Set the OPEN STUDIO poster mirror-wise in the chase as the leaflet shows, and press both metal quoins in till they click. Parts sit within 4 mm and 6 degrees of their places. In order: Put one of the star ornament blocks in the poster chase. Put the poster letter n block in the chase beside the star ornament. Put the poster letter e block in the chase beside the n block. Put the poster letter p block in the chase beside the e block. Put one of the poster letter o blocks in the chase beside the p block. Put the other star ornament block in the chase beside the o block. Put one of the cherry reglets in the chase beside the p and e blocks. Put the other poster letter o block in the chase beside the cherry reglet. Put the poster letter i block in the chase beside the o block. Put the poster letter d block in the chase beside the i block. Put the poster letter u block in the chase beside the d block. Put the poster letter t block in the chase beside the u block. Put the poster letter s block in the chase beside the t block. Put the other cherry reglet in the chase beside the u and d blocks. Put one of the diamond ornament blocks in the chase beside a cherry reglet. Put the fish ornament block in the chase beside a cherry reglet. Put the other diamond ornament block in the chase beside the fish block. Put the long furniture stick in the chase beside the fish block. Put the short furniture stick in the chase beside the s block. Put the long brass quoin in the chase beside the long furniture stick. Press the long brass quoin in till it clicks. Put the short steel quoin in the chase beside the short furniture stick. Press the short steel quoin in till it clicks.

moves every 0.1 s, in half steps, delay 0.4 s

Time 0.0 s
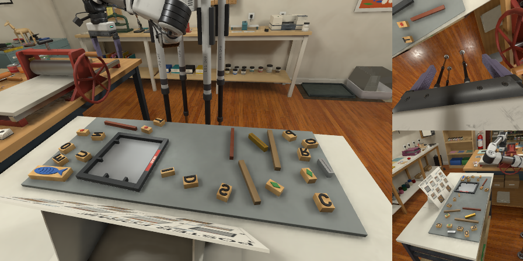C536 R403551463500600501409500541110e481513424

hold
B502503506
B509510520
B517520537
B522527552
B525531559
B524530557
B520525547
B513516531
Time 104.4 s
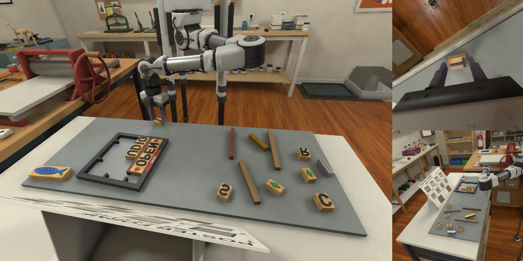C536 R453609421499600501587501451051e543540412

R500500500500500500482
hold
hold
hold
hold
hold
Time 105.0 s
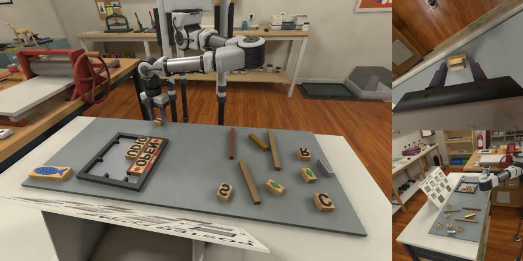C536 R453610421499600501587501451051e543541412

hold
R500496500500500500490
R500492500
R500480500
R501466498
R498450493
R493438480502498501500
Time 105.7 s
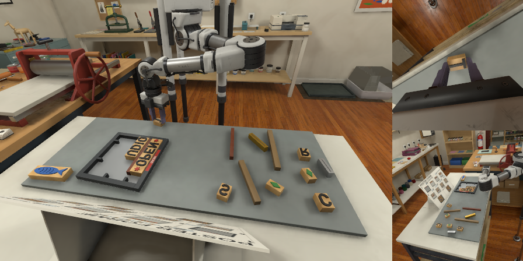C536 R453610421499600501587501451041e543541412

R482440446502494501500
R472452410500490500500
R468472389500486500500
R465488384500486500500
R464496381498486499500
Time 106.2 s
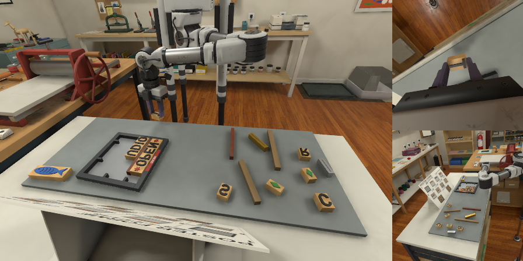C536 R452598418499600501588502452041e542533412

R465500379498486499500
R465506379497486501500e444510472
R467516385497486501500e444518472
R473528402498490499500e447522477
R478538423498492499500
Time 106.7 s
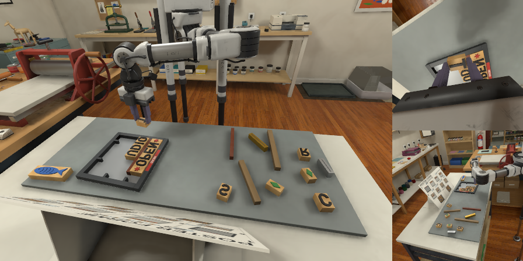C536 R443592388499600502593501463041e530531405

R484542451
R492530471497496501500
R498520489
R500510496
hold
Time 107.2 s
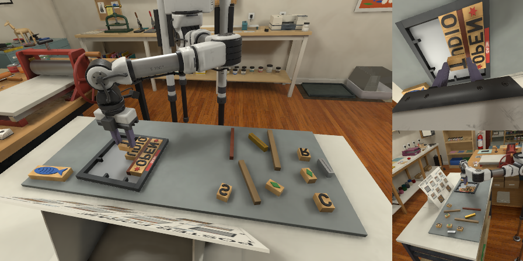C536 R436598365499600502596501472041e519536400

R500502500
hold
hold
hold
R502510501
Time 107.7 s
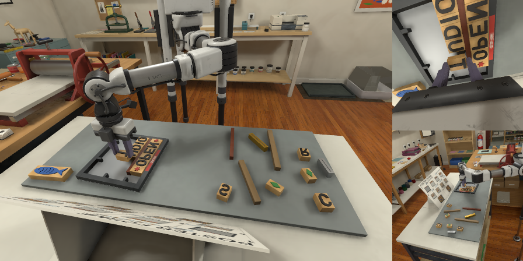C536 R435602361499600501596502474041e517538399

R504522501
R504528501
R502528501
R502522501
R502514501
R503506503
hold
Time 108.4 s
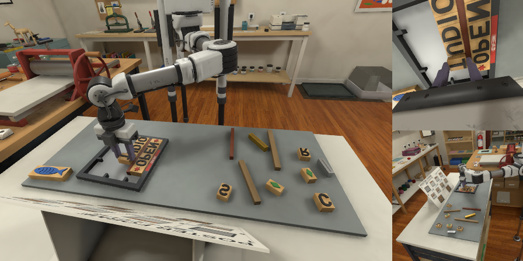C536 R436607361499600501596502474041e517540399

hold
hold
R502500501501500498510
R500500500501500498504
hold
